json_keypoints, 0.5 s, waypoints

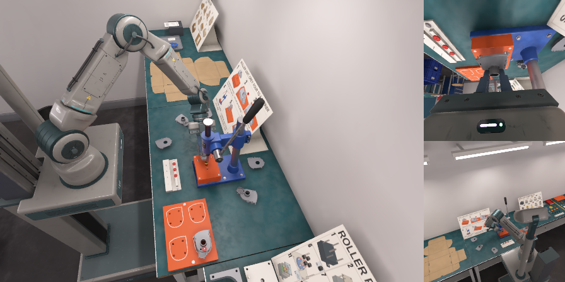R 515 50 122, 0 -66 -75, 100 0 -1, 21. Camera 398 -526 888, 16 62 -77, 98 -22 2
{"arm": {"points": [515.3, 128.6, 212.9, 494.2, 49.7, 122.6, 535.5, 49.7, 122.4]}}

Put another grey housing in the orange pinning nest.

{"arm": {"points": [515.6, 115.2, 206.8, 504.6, 36.3, 116.5, 525.1, 36.3, 116.3]}}
